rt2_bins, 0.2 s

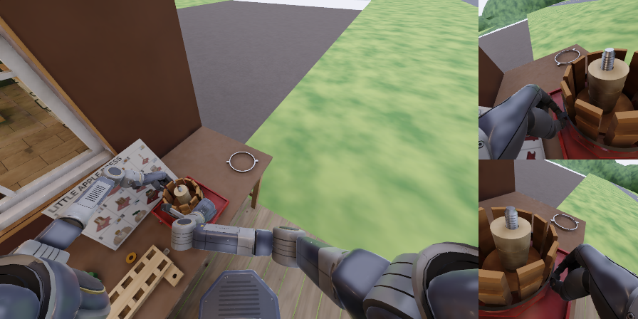R 396 158 126, 20 25 -95, 84 -55 3, 0, tips 16 36 124, 16 57 125, 7 45 63, -10 43 56, -22 42 51. L 507 325 126, -17 -31 -94, -84 55 -3, 0, tips 15 -39 124, 16 -59 125, 6 -46 62, -10 -43 56, -22 -42 51. Base. Camera 113 0 801, 65 -2 -76, -2 -100 0

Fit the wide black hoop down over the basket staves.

0 129 128 128 128 128 128 254 127 122 131 127 133 132 128 128 128 128 128 128 128 128 128 128 128 128 128 128 128 255 127 134 132 126 122 132 128 128 128 128 128 128 128 128 128 128 128 128
